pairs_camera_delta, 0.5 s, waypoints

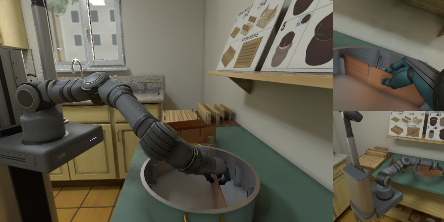R 128 183 469, 20 75 63, 97 -9 -20, 1, tips 13 33 105, 21 46 106, 5 47 105. Base. Camera 345, -2 -97 -23

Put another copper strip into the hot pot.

position x=-2 y=-59 z=-3 rotation rx=+0.0 ry=+7.2 rz=-0.4 grip=+25 thumb thumb_x=+0 thumb_y=-13 thumb_z=+0 index index_x=+0 index_y=+13 index_z=+0 middle middle_x=+0 middle_y=+13 middle_z=+0
